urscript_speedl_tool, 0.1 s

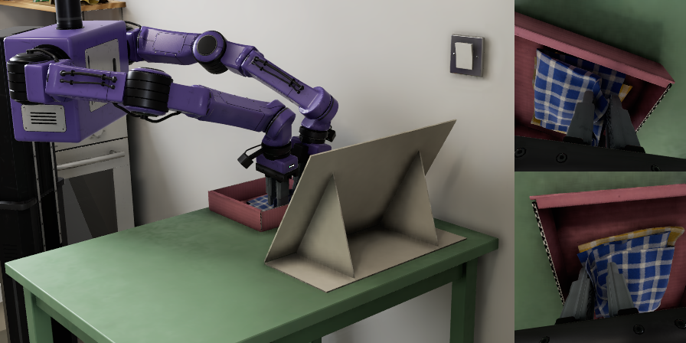R 31 639 1904, 1 98 17, -69 -12 71, 20. L 91 631 1962, -21 98 -4, 69 12 -71, 20. Base. Camera 685, -1 28 96, 100 3 0

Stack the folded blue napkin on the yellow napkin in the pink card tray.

speedl(in_tool([0.001, -0.023, -0.004, 0.22, -0.01, 0.02]), a=5) # right
rq_move(201) # right
speedl(in_tool([0.000, 0.031, 0.014, -0.25, 0.00, 0.13]), a=5) # left
rq_move(202) # left
set_base([0.000, 0.000, 0.00])
